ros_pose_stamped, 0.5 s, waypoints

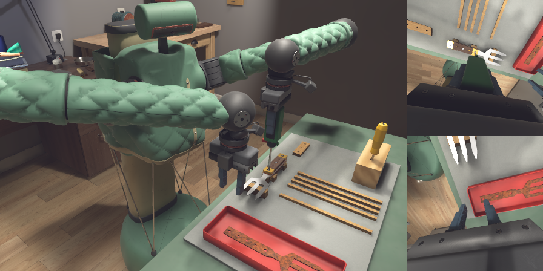R 626 -235 133, 0 0 -100, 99 16 0, 39. L 587 -10 207, 0 0 -100, 23 -97 0, 42. Camera 1024 -714 625, -63 60 -49, 69 72 0
right_pose: {position: {x: 0.6256, y: -0.2351, z: 0.1326}, orientation: {x: -0.648, y: -0.762, z: 0.001, w: 0.002}}
right_gripper: {position: 0.0387}
left_pose: {position: {x: 0.5866, y: -0.0098, z: 0.2072}, orientation: {x: 0.993, y: 0.118, z: 0.000, w: 0.001}}
left_gripper: {position: 0.0418}

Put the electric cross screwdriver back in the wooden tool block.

right_pose: {position: {x: 0.6257, y: -0.2352, z: 0.1326}, orientation: {x: -0.648, y: -0.762, z: 0.000, w: 0.002}}
left_pose: {position: {x: 0.5881, y: -0.0067, z: 0.2379}, orientation: {x: 0.991, y: 0.135, z: 0.000, w: -0.001}}
left_gripper: {position: 0.0318}
